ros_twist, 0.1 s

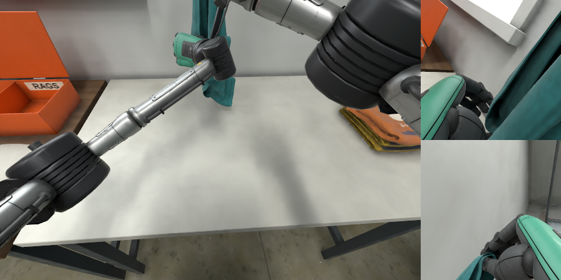R 665 -32 508, 73 -67 -15, 10 -11 99, 0, tips 16 39 125, 21 53 126, 4 49 126, -13 47 121, -27 49 110. L 740 -5 218, 89 -26 -37, -31 -95 -9, 33, tips 15 -23 124, 21 -70 125, 4 -71 125, -13 -71 122, -27 -73 109. Base. Head -4 36. Camera 176 -6 422, 67 -6 -74, -7 -100 1

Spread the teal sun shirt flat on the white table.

right_twist: {linear: {x: 0.000, y: 0.000, z: 0.000}, angular: {x: 0.00, y: 0.00, z: 0.00}}
right_gripper: {position: 0.000}
right_thumb: {thumb_x: 0.000, thumb_y: 0.000, thumb_z: 0.000}
right_index: {index_x: 0.000, index_y: 0.000, index_z: 0.000}
right_middle: {middle_x: 0.000, middle_y: 0.000, middle_z: 0.000}
right_ring: {ring_x: 0.000, ring_y: 0.000, ring_z: 0.000}
right_little: {little_x: 0.000, little_y: 0.000, little_z: 0.000}
left_twist: {linear: {x: 0.000, y: 0.000, z: 0.000}, angular: {x: 0.00, y: 0.00, z: 0.00}}
left_gripper: {position: 0.033}
left_thumb: {thumb_x: 0.000, thumb_y: 0.000, thumb_z: 0.000}
left_index: {index_x: 0.000, index_y: 0.000, index_z: 0.000}
left_middle: {middle_x: 0.000, middle_y: 0.000, middle_z: 0.000}
left_ring: {ring_x: 0.000, ring_y: 0.000, ring_z: 0.000}
left_little: {little_x: 0.000, little_y: 0.000, little_z: 0.000}
cmd_vel: {linear: {x: 0.000, y: 0.000}, angular: {z: 0.00}}
head: {pan: 0.00, tilt: 0.00}
